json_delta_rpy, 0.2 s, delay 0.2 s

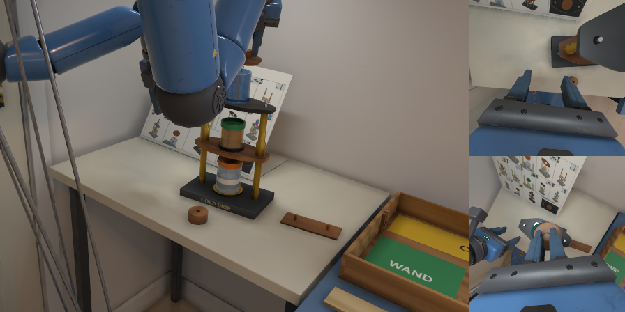R 516 -75 367, 38 30 -87, 63 -78 1, 16. L 436 66 207, 26 -2 -97, -7 -100 0, 60. Base. Camera -289 -592 540, 76 50 -40, 58 -81 8

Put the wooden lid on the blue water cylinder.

{"right": {"position": {"x": 0.0, "y": 0.0, "z": -0.7}, "grip": 0.00}}
